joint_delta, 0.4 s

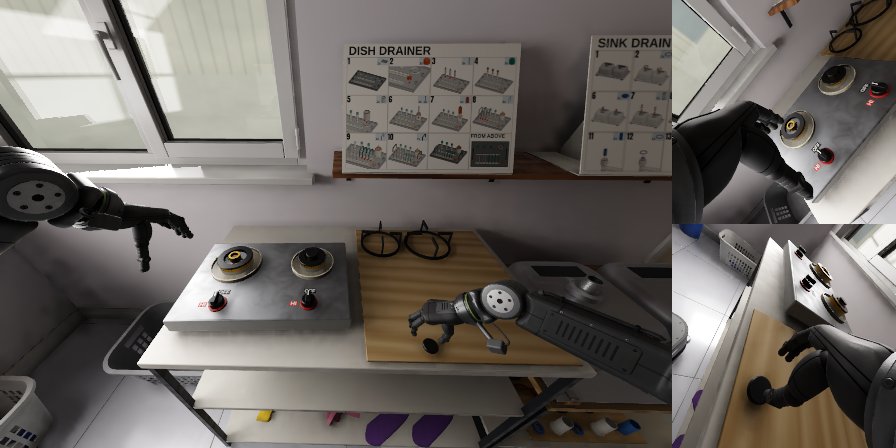R joints 73 51 -90 101 102 -47 -41, 483 -127 841, 0 2 -100, 17 99 2, 49, tips 12 9 105, 20 70 106, 6 70 106, -8 34 56, -18 33 50. L joints -67 79 95 124 88 -82 23, 386 416 1086, 0 0 -100, -100 0 0, 81, tips 13 10 103, 18 -89 104, 3 -90 105, -11 -90 102, -24 -88 86. Torso joints 681. Base. Camera 139 21 1370, 81 19 -56, 23 -97 0

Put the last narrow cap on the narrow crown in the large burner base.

R488514508488525485449501t500500500i500501499m500501499l500500500 L500500500500499500500500 B500500500
